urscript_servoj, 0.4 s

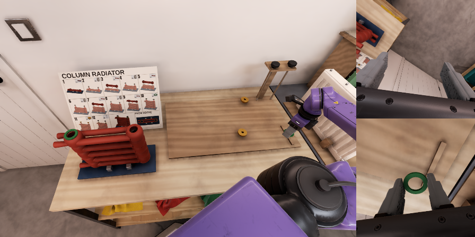R joints 97 126 69 95 58 90 -60, 188 -685 77, 0 0 -100, 5 -100 0, 41. L joints 169 1 -19 86 33 -100 12, 468 372 461, 0 0 -100, 0 100 0, 94. Torso joints 836. Base. Head -33 52. Camera 113 -41 695, 52 -34 -78, -54 -84 0
servoj([1.6958, 2.2046, 1.2095, 1.6496, 1.0110, 1.5665, -1.0386]) # right
rq_move(144) # right
servoj([2.9554, 0.0256, -0.3296, 1.5081, 0.5724, -1.7432, 0.2037]) # left
rq_move(0) # left
set_torso([0.836])
set_base([0.000, 0.000, 0.0000])
set_head([-0.5745, 0.9021])

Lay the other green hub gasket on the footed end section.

servoj([1.6764, 2.1657, 1.2921, 1.9483, 0.9299, 1.6994, -0.7648]) # right
rq_move(175) # right
set_base([0.000, 0.000, 0.0003])
set_head([-0.5720, 0.9015])
